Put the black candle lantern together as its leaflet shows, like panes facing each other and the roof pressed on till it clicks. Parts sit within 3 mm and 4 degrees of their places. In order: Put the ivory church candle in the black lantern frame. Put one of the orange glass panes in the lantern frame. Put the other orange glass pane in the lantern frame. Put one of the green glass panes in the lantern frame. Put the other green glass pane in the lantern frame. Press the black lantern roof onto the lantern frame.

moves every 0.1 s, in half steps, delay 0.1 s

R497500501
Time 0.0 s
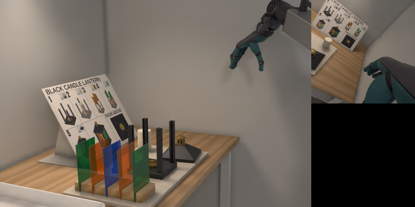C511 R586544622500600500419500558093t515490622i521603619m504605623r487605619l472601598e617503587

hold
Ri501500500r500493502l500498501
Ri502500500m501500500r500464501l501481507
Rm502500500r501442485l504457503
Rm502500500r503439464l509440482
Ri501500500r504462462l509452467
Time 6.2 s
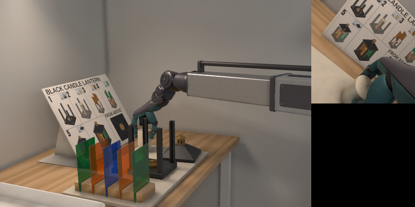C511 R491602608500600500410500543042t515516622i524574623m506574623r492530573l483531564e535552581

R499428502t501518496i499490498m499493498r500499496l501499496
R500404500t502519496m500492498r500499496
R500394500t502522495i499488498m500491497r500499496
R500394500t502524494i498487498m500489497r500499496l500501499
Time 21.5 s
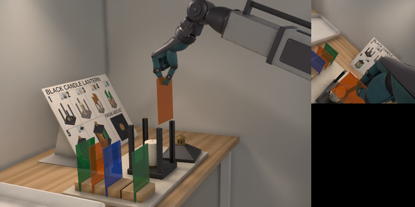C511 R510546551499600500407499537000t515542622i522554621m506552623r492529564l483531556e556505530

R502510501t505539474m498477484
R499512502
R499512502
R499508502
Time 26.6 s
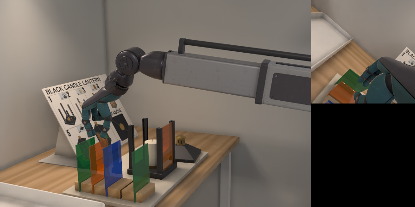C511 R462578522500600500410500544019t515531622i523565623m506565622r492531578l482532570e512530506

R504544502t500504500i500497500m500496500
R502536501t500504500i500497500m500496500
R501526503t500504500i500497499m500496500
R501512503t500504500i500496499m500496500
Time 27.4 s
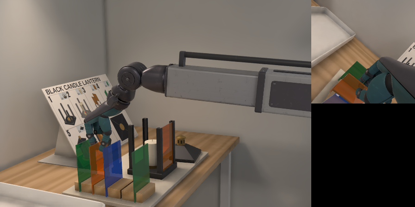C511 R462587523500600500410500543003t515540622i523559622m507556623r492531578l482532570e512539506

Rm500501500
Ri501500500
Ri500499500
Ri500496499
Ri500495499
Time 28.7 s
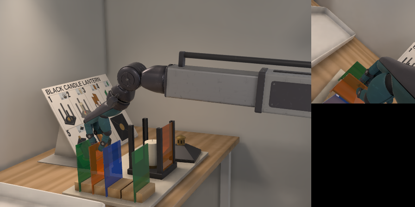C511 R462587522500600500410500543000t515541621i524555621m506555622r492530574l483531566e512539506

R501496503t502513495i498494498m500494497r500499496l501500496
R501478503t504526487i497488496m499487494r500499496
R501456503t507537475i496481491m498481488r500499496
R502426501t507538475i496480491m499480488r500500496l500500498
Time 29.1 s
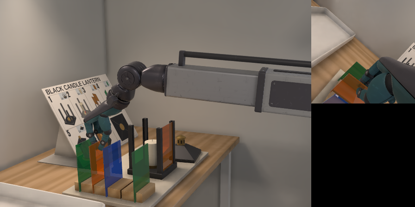C511 R462585523500600500410500543000t515541621i523554621m506554622r492529570l484530561e512538506

R502404501t507538474i496479490m499480488r500500496
R499390502t507537475l500500498
R500388504r500500497
R504388509
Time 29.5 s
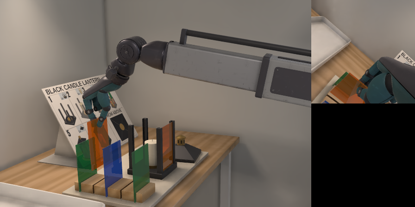C511 R462567522500600500410500543000t515542621i523554621m506553622r492528566l483530558e512522506

R510392519
R527412543t506537475r499501498
R542434570
R553460589
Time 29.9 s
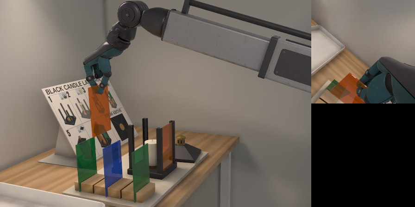C511 R465545527500600500410500543000t515542621i523554621m506553622r492528565l483531557e514503510

R557482593
R560496597
R558502596
R552510586500502500500
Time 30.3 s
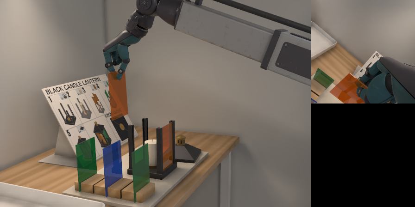C511 R477540546500600500410500543000t515542621i523554621m506553622r492529565l483531557e524498527

R544516571
R530520550
R518522530
R507514513
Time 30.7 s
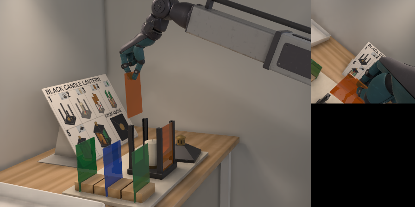C511 R486543561500600500410500544000t515542621i523554621m506553622r492529565l483531557e532501539

hold
hold
hold
R500502500500498500500
R503506499499496502500
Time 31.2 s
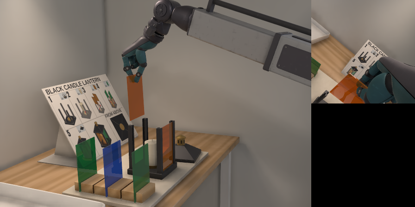C511 R487545562500600500410500544000t515542621i523554621m506553622r492529565l483531557e533503540

R504508497501496503500
R504510497501496503500
R503510499
R502510501
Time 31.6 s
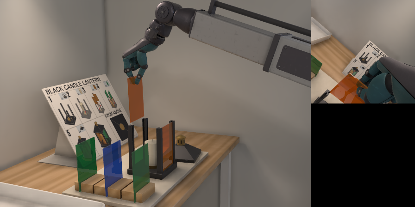C511 R487546561499600500409499541000t515542621i523554621m506553622r492529565l483531557e534505540

R500510500
R500510500
R501506503
R501502503
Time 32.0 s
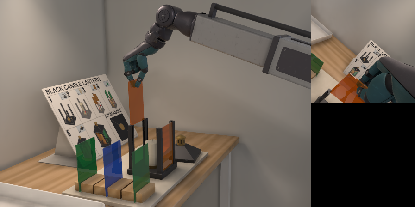C511 R487549561499600500409499541000t515542621i523554621m506553622r492529565l483531557e535507540

hold
Rr500500498
R499502502t505536476
R499520502
R502542501
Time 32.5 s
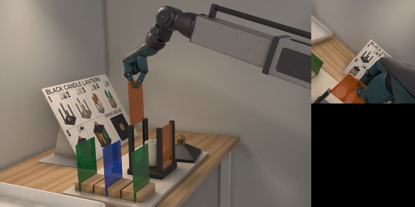C511 R487550561499600500409499541000t515542621i523554621m506553622r492529564l483531557e535507540

R502566501499500502500
R504582502498500504500
R504590502
R502588501
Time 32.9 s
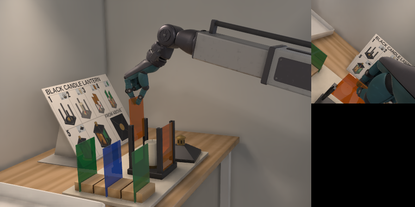C511 R488565561497600499409498541000t515542621i523554621m506553622r492529564l483531557e536518540

R502574501
R502562501
R502544501
R500528500
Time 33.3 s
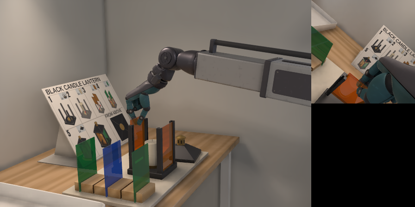C511 R488580561497600499409498541000t515542621i523554621m506553622r492529564l483531557e537533540

R499512502
hold
hold
hold
R502502501t502520490i498489496m499490494r500500499
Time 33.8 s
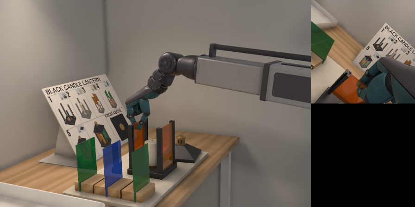C511 R488582561497600499409498541000t515542621i523554621m506553622r492529564l483531557e537536540

R502504501t500501500i500501500m500501500r500500499l499500500
Rt500499500r499500500l500500499
R499500502r499500500l501500500
Rt500500499i499500500m500501500r500500501l501500500
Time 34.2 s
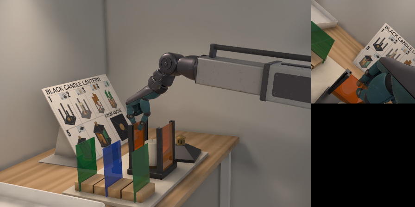C511 R488583561497600499409498541000t515540622i523555621m506555622r492529564l482530556e537536540

R499494502t500500499i500501500r501500500
R501482503t500496499i500505501m500505499r500500501l500500501
R501468503t500491500i501510502m500508500r500500503l500500505
R500446500t500490500m500509500r499501509l500499507
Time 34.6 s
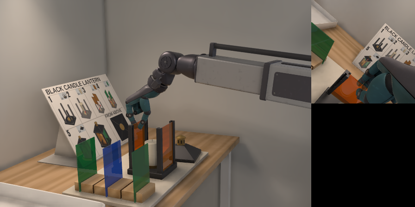C511 R488581561497600499409498541003t515538621i523557622m506557622r492529565l483530556e537535540

R500432496t500493501m500506501l500501507
R501440471t500497501r500501506l500501505
R503458443500502500500r500502505l500502507
R504476419501502498500l500502507
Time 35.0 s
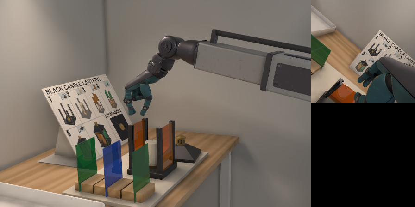C511 R488569559497600499409498541022t515529622i524566623m506565623r492530574l482531564e537525538

R506492406
R505498403499502497500r500500501
R505500403
R505500403
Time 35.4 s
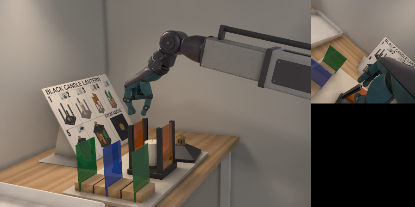C511 R489566540498600500409498542022t515529622i524566623m506566623r492531578l482532570e539522520

R505502403499500497500
R505508405499502497500
R505516412
R505532435
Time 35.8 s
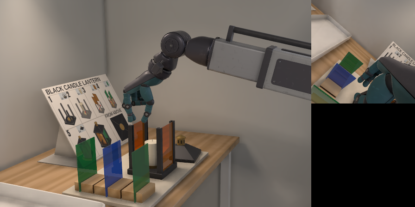C511 R490567519499600500410499543022t515529622i524566623m506566623r492531578l482532570e540523502

R503542459499500497500
R500540482
R500530496
R501516503
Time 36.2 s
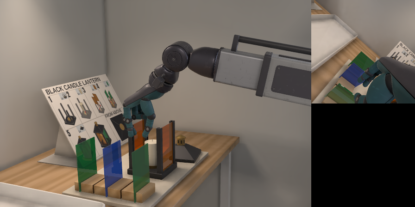C511 R491574508500600500410500544022t515529622i524566623m506566623r492531578l482532570e541529492

hold
hold
R503514504t500503500i500496499m500498500
R504528505t500506500i500492499m500495500
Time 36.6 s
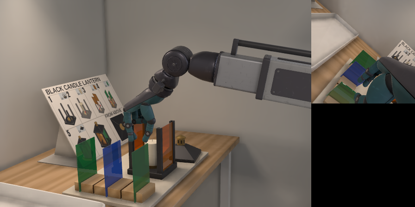C511 R491576508500600500410500544022t515529622i524566623m506566623r492531578l482532570e541530492

R503540504i500494499m500495500
R501544503t500505500m500495500
R501538503t500505500i500498500m500495500
R501526503i500496499m500495500
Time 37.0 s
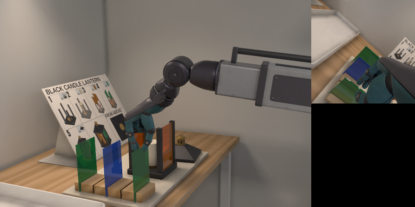C511 R492584508500600500410500544010t515534622i524559622m506560623r492531578l482532570e542537493

R501512503t500505500i500495499m500495500
Rt500505500i500496499m500495500
Rt500505500i500496499m500495500
Rt501504498i499499500m500498499r500500499
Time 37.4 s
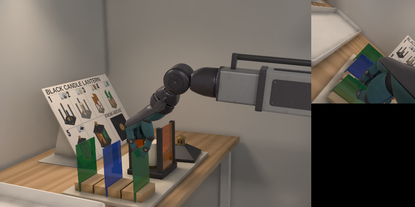C511 R492587508500600500410500544001t515539623i524555621m506555623r492531578l482532570e542540493

Rt502511495i499496499m500495497r500499497l501499498
R499502502t504524487i497490497m499489493r500499496l501499496
Rt506535477i496483492m498482488r500499496
Rt507538473i496481491m498480486r500499496l501499496
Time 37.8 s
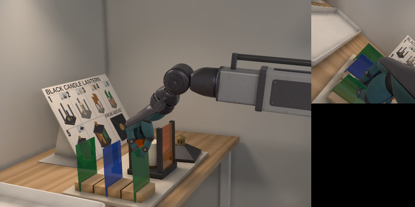C511 R492587508500600500410500544000t515541622i523554621m507554623r492531577l482532568e542540493

R501496503t507538474i495480491m498479487r500499496l501500496
R501480503m498479487r500499496
R501460503r500499496l501500496
R499434502i495481491r500499496l501500496
